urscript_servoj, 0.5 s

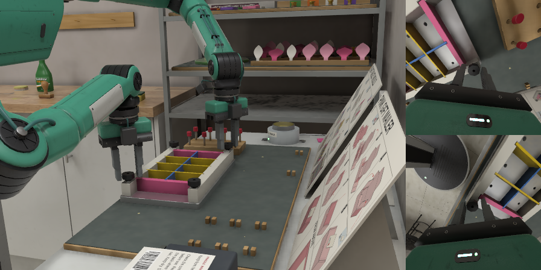R joints 41 11 -85 111 -137 100 142, 334 63 897, 0 1 -100, 76 65 1, 37. L joints 80 59 -116 107 72 -59 -162, 492 339 898, 0 0 -100, 60 80 0, 37. Torso joints 790. Base. Camera 800 -799 1231, -31 92 -25, 95 31 -4
servoj([0.7201, 0.1939, -1.4767, 1.9339, -2.3988, 1.7460, 2.4770]) # right
rq_move(170) # right
servoj([1.3930, 1.0241, -2.0167, 1.8700, 1.2650, -1.0367, -2.8305]) # left
rq_move(170) # left
set_torso([0.790])
set_base([0.000, 0.000, 0.0000])

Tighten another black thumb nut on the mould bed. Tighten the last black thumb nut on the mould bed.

servoj([0.9134, 0.1920, -1.6629, 1.9329, -2.2596, 1.6021, 1.6708]) # right
servoj([1.3196, 1.0387, -1.9203, 1.8661, 1.2509, -1.0780, -1.9059]) # left
set_base([0.000, 0.000, -0.0001])
